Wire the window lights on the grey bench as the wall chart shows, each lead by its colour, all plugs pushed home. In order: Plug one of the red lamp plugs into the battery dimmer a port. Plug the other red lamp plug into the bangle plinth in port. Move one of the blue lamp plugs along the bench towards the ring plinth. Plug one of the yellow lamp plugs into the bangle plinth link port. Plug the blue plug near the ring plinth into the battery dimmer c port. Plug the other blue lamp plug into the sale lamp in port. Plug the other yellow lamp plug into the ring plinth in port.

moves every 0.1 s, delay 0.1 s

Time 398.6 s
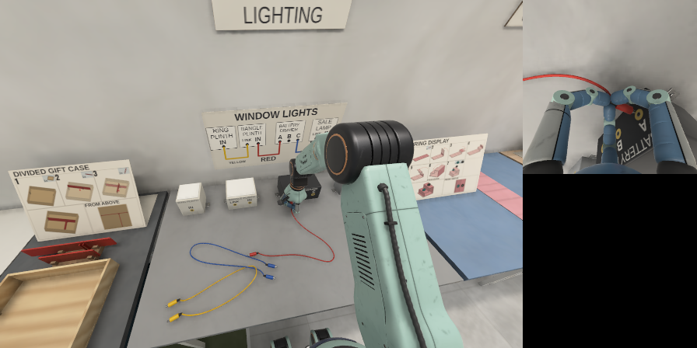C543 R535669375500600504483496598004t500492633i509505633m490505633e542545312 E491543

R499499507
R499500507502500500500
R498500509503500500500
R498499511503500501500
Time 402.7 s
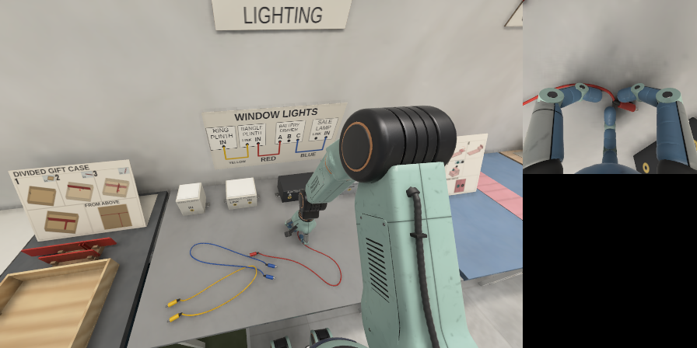C543 R540676347499600509483491598025t500480633i518510633m483510633e544535304 E491543

R502471502497500503500
R504466504494500507500
R505467506493499508500
R505472507493499507500
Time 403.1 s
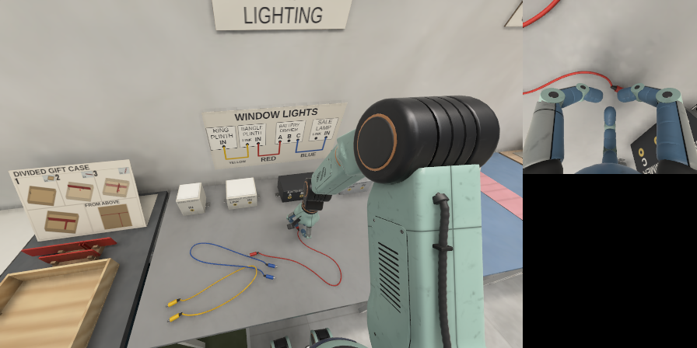C543 R540665348494600505483494598024t500480633i518510633m483510633e547530297 E491543

R503482505495500505500
R501493502
hold
R500500500
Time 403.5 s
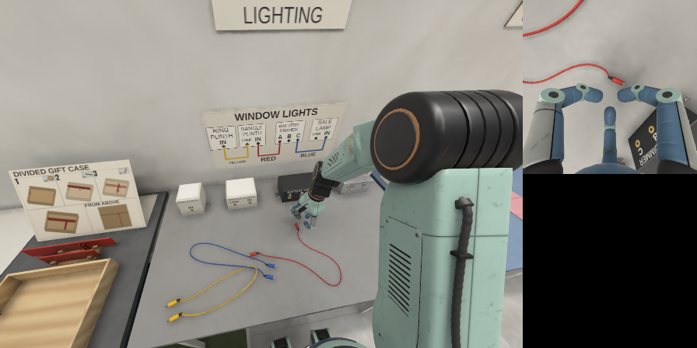C543 R541657350487599498483500599024t500480633i518510633m483510633e549528295 E491543

hold
R499509500500499500500
R495524498500497501500
R493535498500496501500
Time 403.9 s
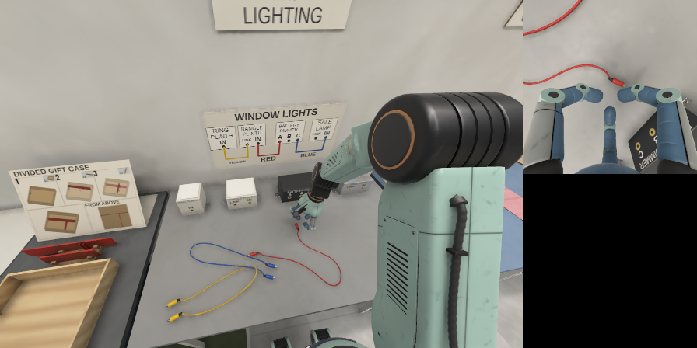C543 R541659350487599497481500598024t500480633i518510633m483510633e549528296 E491543

R495538498500496500500
R498534499500497500500
R499524500
R500515500
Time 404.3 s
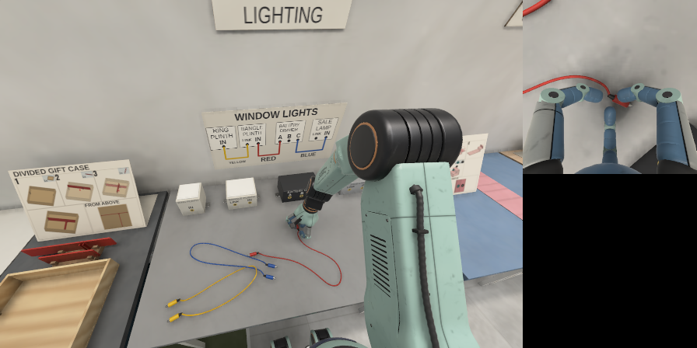C543 R539675349486599496476500597024t500480633i518510633m483510633e548537306 E491543

hold
hold
R499501499
Rm499500502
Rt500505500i495497500m503498501
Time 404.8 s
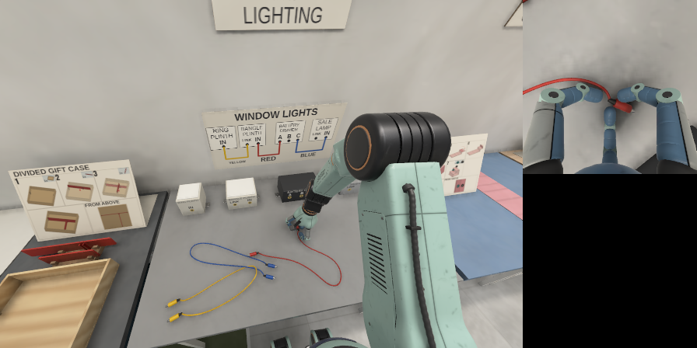C543 R539677349487599497477500597023t500480633i518510633m484510631e548539308 E491543

R500500499500500500500
R500501498500500498500t500504500i495497500m503498501
R500501499501499494500t500504500i495497500m504498501
R499501499502499492500t500504500i495497500m503498501
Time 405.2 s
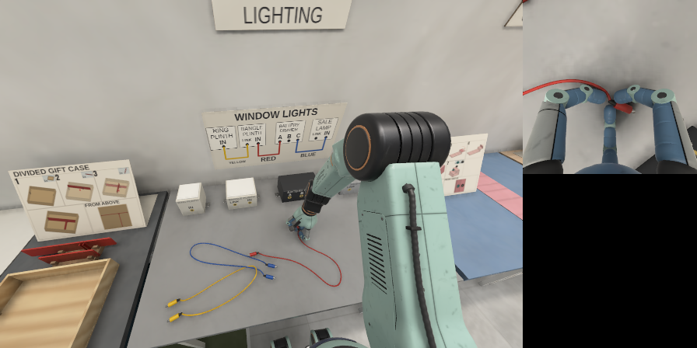C543 R539677348489599497476500597014t500485633i513507633m487508632e548539308 E491543

R499502500502499491500t500504500i500500499m499500500
R500502500501499493500t500501499i497499498m502499499
Rt500502498i494497496m505497497
R500499501
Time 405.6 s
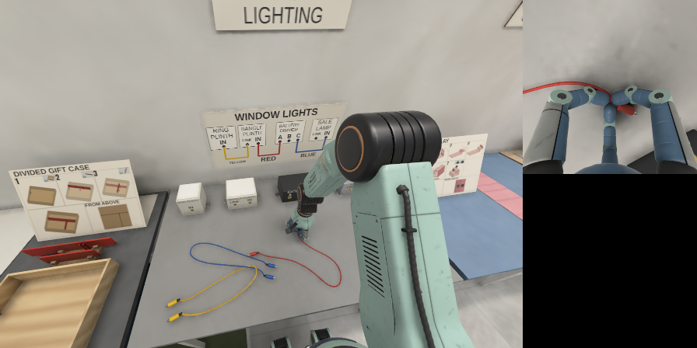C543 R540677348500600500475500597007t500489632i510505632m489506632e544538307 E491543

R500495501i495498498
R500486500i497499499m502500499
R500475500t500501500i498500499m502500500
R500477500
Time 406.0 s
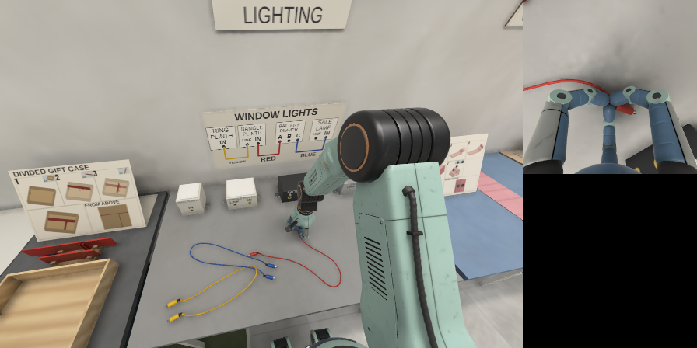C543 R539673348500600500475500597005t500490631i509504632m490505631e544537305 E491543

R500489500
R500498500500500500500i497499499
Rm503499499
hold
